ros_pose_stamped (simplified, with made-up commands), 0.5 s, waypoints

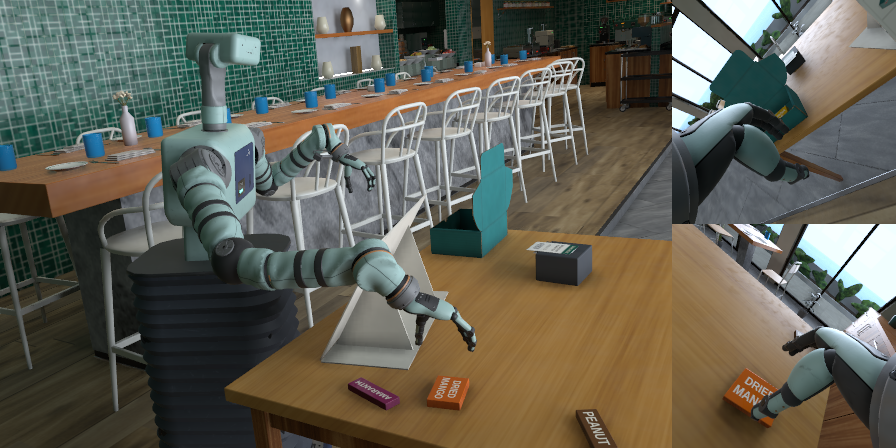R 581 -544 109, 11 23 -97, 96 -26 5, 81, tips 12 -9 103, 18 85 106, 4 88 105. L 359 361 204, 8 -2 -100, -96 25 -8, 50, tips 12 -8 105, 18 -70 105, 4 -70 105. Base. Camera 566 -1644 642, -14 96 -26, 99 12 -10
right_pose: {position: {x: 0.5808, y: -0.5441, z: 0.1086}, orientation: {x: -0.787, y: -0.604, z: -0.114, w: 0.058}}
right_gripper: {position: 0.0806}
right_thumb: {thumb_x: 0.0125, thumb_y: -0.0086, thumb_z: 0.1035}
right_index: {index_x: 0.0178, index_y: 0.0846, index_z: 0.1057}
right_middle: {middle_x: 0.0038, middle_y: 0.0878, middle_z: 0.1054}
left_pose: {position: {x: 0.3591, y: 0.3606, z: 0.2038}, orientation: {x: -0.610, y: 0.792, z: -0.033, w: 0.025}}
left_gripper: {position: 0.0499}
left_thumb: {thumb_x: 0.0124, thumb_y: -0.0078, thumb_z: 0.1047}
left_index: {index_x: 0.0177, index_y: -0.0703, index_z: 0.1051}
left_middle: {middle_x: 0.0038, middle_y: -0.0702, middle_z: 0.1052}
base: {forward: 0.0000, left: 0.0000, turn_left: 0.000}

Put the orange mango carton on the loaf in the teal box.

right_pose: {position: {x: 0.5782, y: -0.5499, z: 0.0192}, orientation: {x: -0.790, y: -0.599, z: -0.116, w: 0.059}}
right_thumb: {thumb_x: 0.0125, thumb_y: -0.0089, thumb_z: 0.1036}
right_index: {index_x: 0.0179, index_y: 0.0881, index_z: 0.1045}
right_middle: {middle_x: 0.0038, middle_y: 0.0873, middle_z: 0.1046}
left_pose: {position: {x: 0.3591, y: 0.3608, z: 0.2037}, orientation: {x: -0.610, y: 0.792, z: -0.033, w: 0.025}}
left_gripper: {position: 0.0500}
left_thumb: {thumb_x: 0.0124, thumb_y: -0.0076, thumb_z: 0.1047}
left_index: {index_x: 0.0177, index_y: -0.0694, index_z: 0.1058}
base: {forward: 0.0001, left: 0.0001, turn_left: 0.000}
